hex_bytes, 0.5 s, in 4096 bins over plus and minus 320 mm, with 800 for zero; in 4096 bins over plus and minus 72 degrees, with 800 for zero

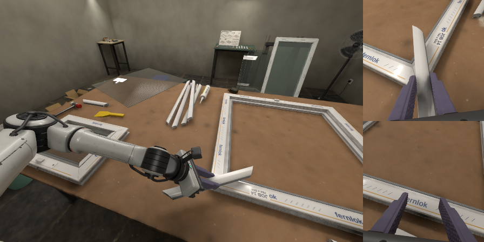R 565 438 122, 8 71 70, 99 1 -12, 64. L 113 475 261, 69 70 19, 27 0 -96, 29. Base. Head 17 38. Camera 573, 0 61 79, 100 0 0

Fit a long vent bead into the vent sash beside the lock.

8008008008008008008026EE4EF69C9DC80D632FF4800800800800800
